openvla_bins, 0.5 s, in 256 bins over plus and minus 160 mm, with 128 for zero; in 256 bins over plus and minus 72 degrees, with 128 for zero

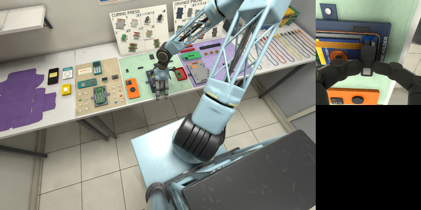R -4 -141 967, -17 49 85, 27 85 -44, 16, tips 0 -22 158, 30 111 167, 0 17 160, -30 111 167. Base. Camera 832, 0 -46 -89

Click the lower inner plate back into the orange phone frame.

132 128 130 128 128 128 2 128 128 128 128 128 128 128 128 128 128 128 128 128 128 128
